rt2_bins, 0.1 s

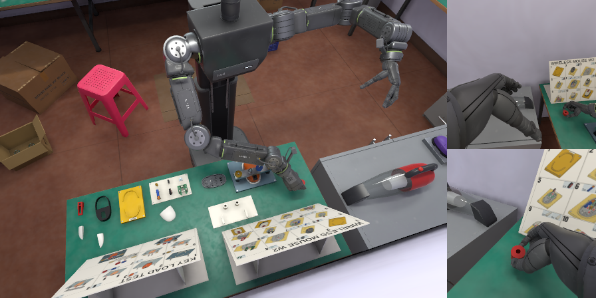R 570 122 48, -1 56 -83, 100 2 1, 12, tips 13 23 104, 13 57 105, 5 37 57, -8 34 51, -18 33 46. L 466 373 371, 12 -57 -81, -98 -18 -1, 81, tips 13 10 103, 18 -89 104, 3 -90 105, -11 -90 102, -24 -88 86. Base. Camera 823 -335 1028, -46 19 -87, 37 93 0

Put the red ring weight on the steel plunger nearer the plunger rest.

0 121 117 139 128 128 128 255 128 128 128 128 128 128 128 128 127 128 128 127 128 128 128 128 128 128 128 128 128 0 128 128 128 128 128 128 128 128 128 128 128 128 128 128 128 128 128 128
